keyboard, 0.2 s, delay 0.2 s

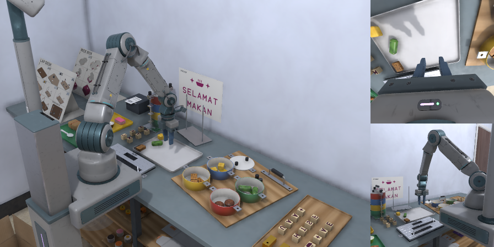R -75 979 1653, 1 100 0, 61 0 -79, 34. Base. Camera 1091, 0 47 88, 100 -1 0

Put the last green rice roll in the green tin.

> a18 f5 w33 e8
